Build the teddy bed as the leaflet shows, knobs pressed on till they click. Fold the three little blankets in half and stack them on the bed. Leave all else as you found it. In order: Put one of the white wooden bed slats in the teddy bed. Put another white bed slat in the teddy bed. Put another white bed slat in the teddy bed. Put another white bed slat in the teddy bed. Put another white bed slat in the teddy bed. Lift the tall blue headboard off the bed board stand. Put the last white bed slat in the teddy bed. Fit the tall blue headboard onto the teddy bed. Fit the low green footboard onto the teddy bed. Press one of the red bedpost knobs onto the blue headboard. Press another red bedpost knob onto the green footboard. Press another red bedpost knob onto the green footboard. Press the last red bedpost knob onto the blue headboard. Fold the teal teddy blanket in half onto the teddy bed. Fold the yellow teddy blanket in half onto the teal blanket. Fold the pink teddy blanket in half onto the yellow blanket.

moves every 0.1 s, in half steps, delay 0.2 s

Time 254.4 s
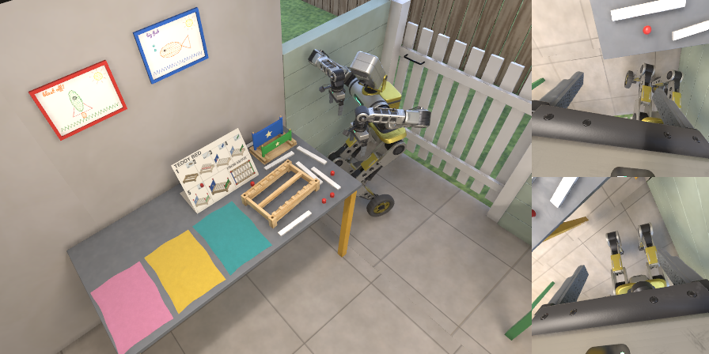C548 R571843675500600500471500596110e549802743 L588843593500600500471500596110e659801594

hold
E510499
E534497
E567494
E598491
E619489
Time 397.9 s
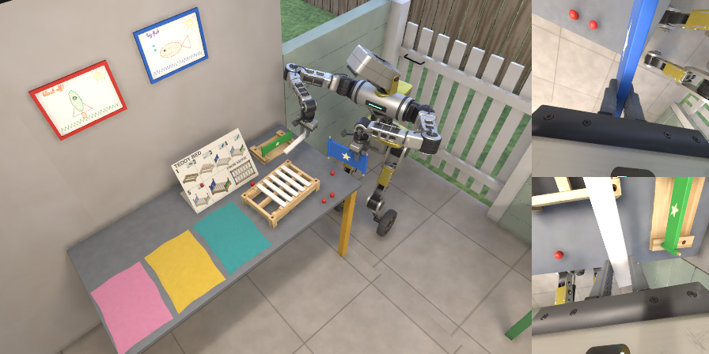C548 R525850629489599510425485565026e511792694 L586842572500600500564500577012e650787538

R508498496
hold
hold
B499500500
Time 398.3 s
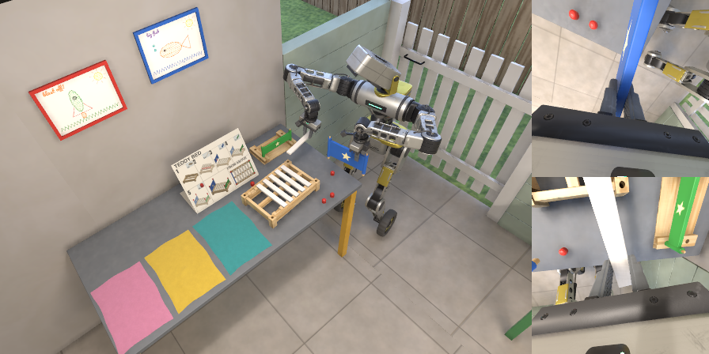C548 R528849627489599510424486564026e511791690 L586842572500600500564500577012e650787538

B490500500
B476500500
B465500500
B465500500
B476500500
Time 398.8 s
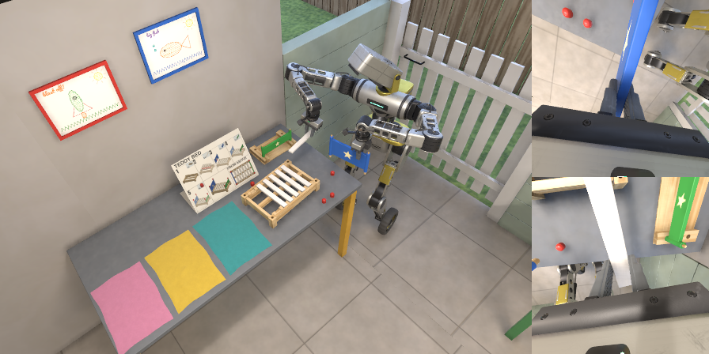C548 R532849632489599510424486564026e514791694 L590842576500600500564500577012e653787542

B491500501
B501500506
B503500513
B501500520
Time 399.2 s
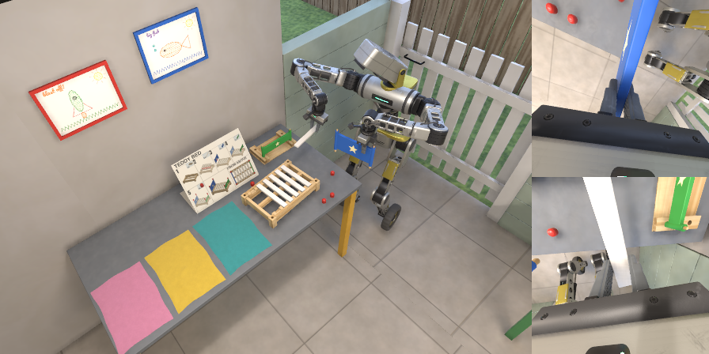C548 R538849639489599509424486564026e521791702 L596842584500600500564501577012e660787551

L502498501 B500500528
B500500535
R501500498 B500500542
B499500548
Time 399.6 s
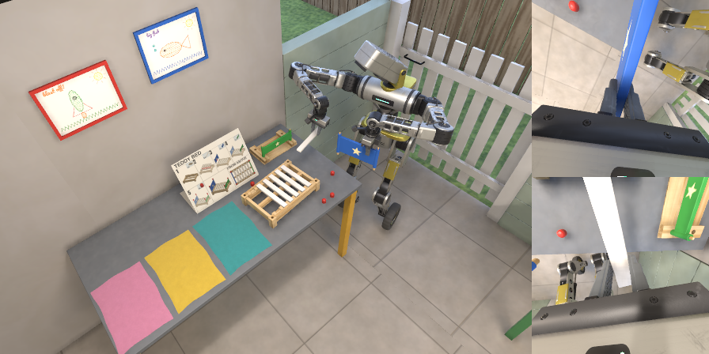C548 R540849631488599509420486558026e518791694 L602842580500600500558500581012e666787551

L502498501 B499500554
B500500559
B500500564
R501500498 B500500568
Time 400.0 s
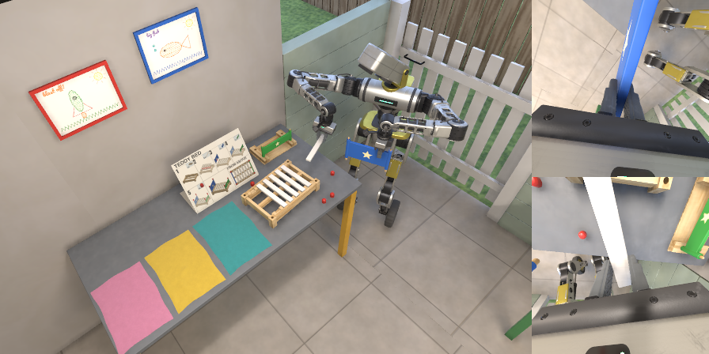C548 R546849615487599507412485545026e515791676 L616842575500600500545500589012e683787556

B500500572
B500500575
B500500578
R500500500 B500500580
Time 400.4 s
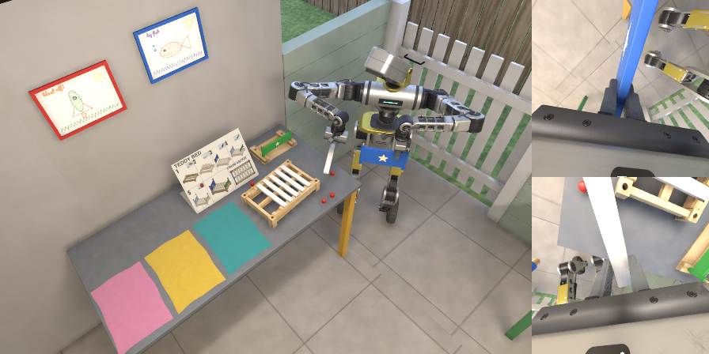C548 R559849596486599504404485525026e516791648 L636842571500600500525500597012e705787567

B500500581
B500500581
B500500581
B500500580
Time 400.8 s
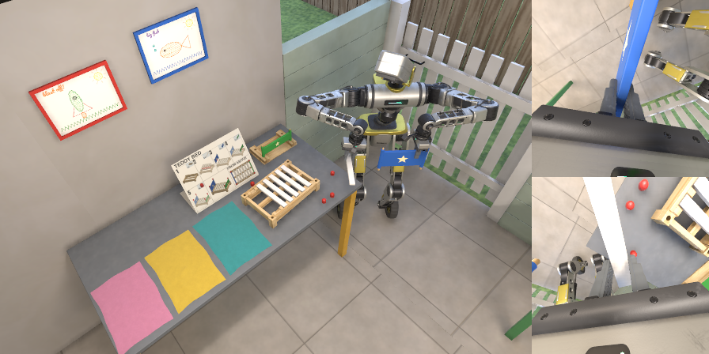C548 R579849577485599501401485500026e524791618 L659842572500600500500500600012e727787585

B500500578
B500500576
B500500573
B500500569
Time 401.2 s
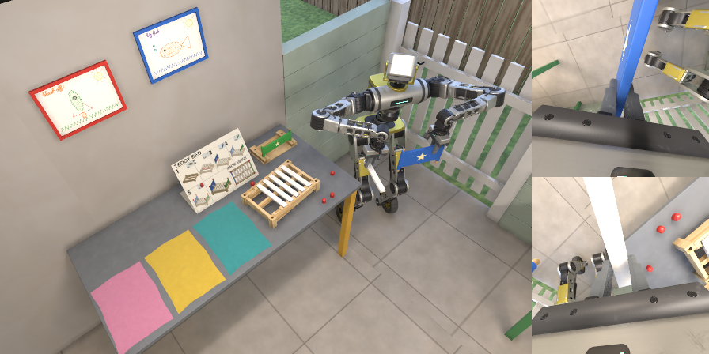C548 R603849564486599497404485476026e539791590 L682842579500600500475500597012e744787609

B500500564
B500500560
B500500555
B500500549
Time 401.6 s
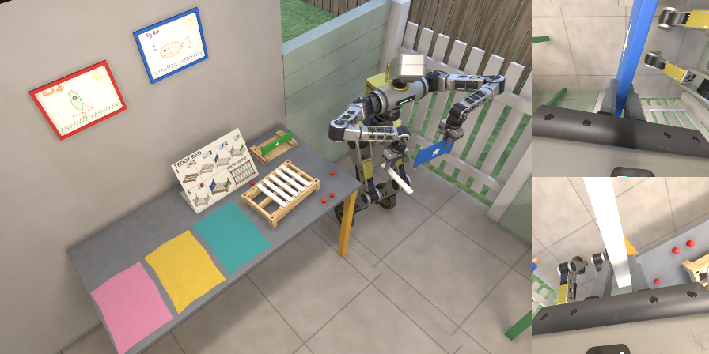C548 R625849558487599494411485456026e558791569 L699842589500600500455500590012e754787632

R498500500 B500500542
B500500535
B500500529
B500500522
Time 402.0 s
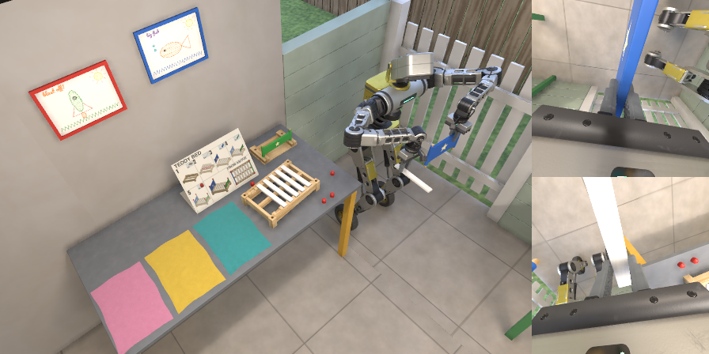C548 R640849557488599492419485444026e574791557 L709842598500600500443500582012e758787650

B500500514
R498500500 L498498498 B500500506
B505500501
B517500500
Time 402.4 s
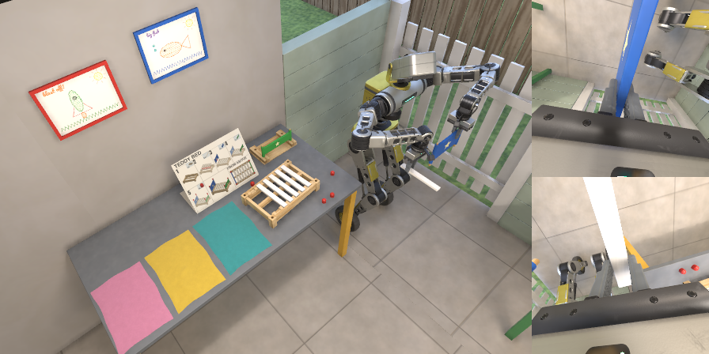C548 R647849557488599491422485439026e581791553 L713842602500600500438500579012e758787658

B531500500
B543500500
B552500500
B558500501
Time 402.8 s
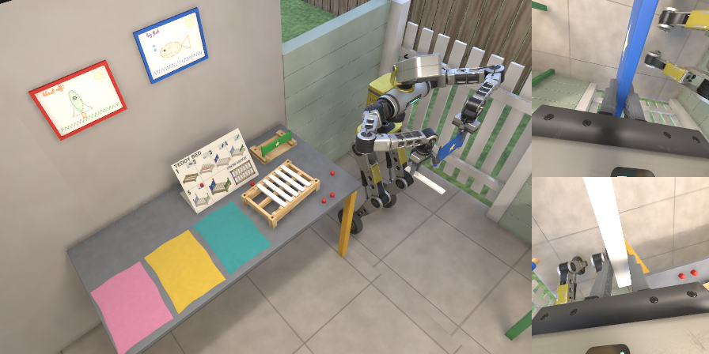C548 R652849549489599491422485439026e585791547 L719841595500600500438501579012e763787652

B559500501
B555500500
B547500500
B537500500
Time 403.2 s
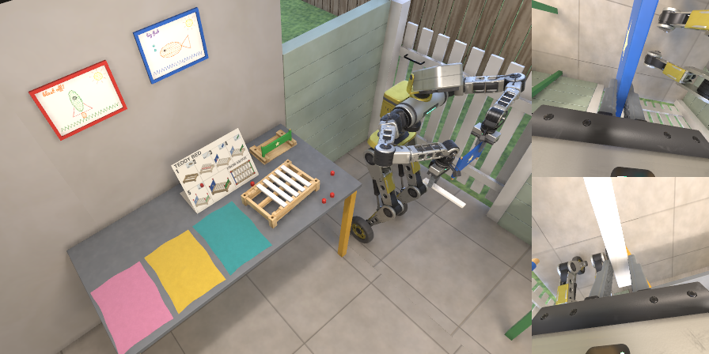C548 R668849529488599491422485439026e601791528 L735842574500600500438500578012e778787633

B524500500
B510500500
B502500497
B503500491
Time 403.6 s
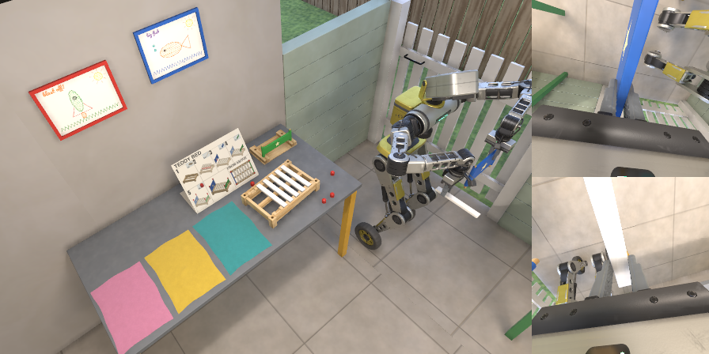C548 R677850517488599492422485439026e612791514 L744842562500600500438500578012e788787619

B509500485
B514500478
R500500498 L500500498 B518500471
B522499465
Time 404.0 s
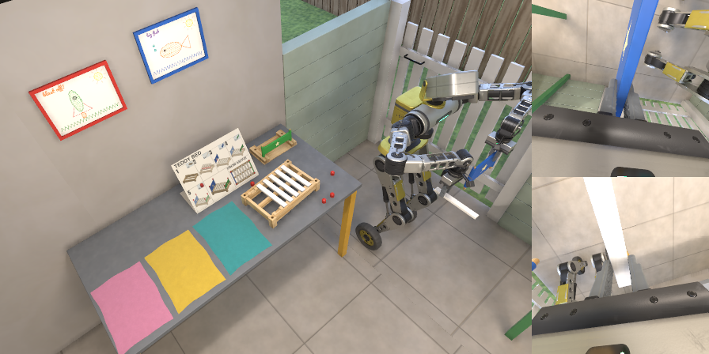C548 R675849516488599492420485442026e610791514 L743842559500600500441500581012e790787615

R498500500 B525499459
B528499453
B531499448
L498500500500502500500 B534498443
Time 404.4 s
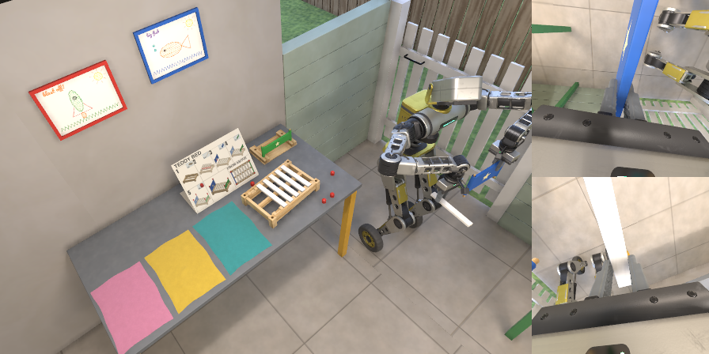C548 R667849508487599493414485451026e604791514 L740842543500600500451500587012e793787595

L500500498 B537498438
B539497434
B541497430
R498500501 L498498501 B543497427
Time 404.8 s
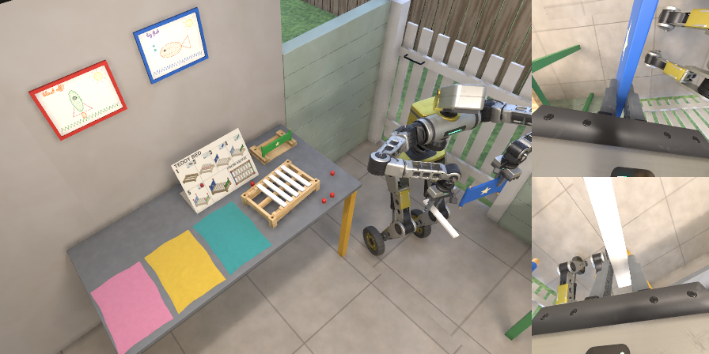C548 R654849498486599496406486468026e593791515 L732842518501600500468500595012e794787561

B545497424
B547497422
B548497420
B548496419
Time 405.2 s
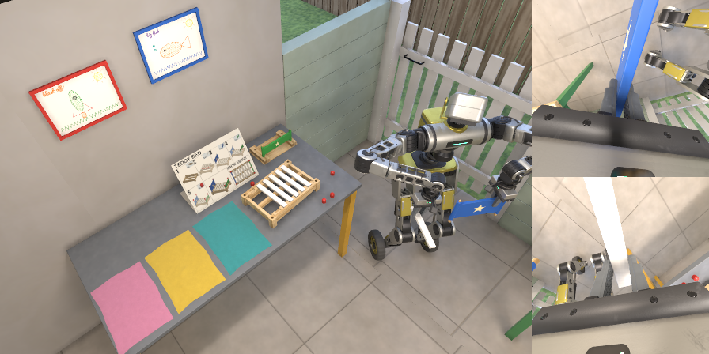C548 R636849489486599499402485490025e580791520 L716842491500600500491500600012e786787519

B548496418
B548496418
B548496418
B548497419
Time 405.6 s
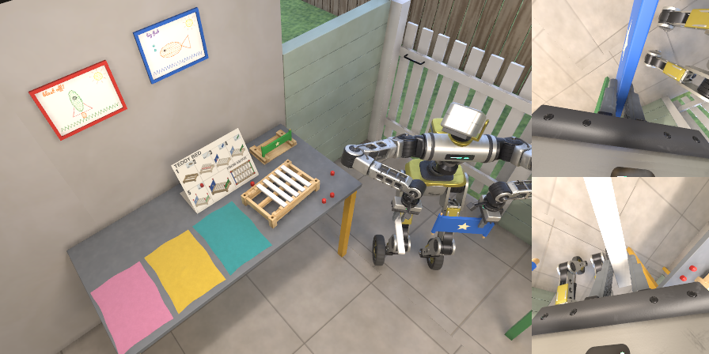C548 R613849484486599503402486516025e568791528 L692842466500600500516500599012e767787476

B547497421
B546497423
B544497426
B542497429
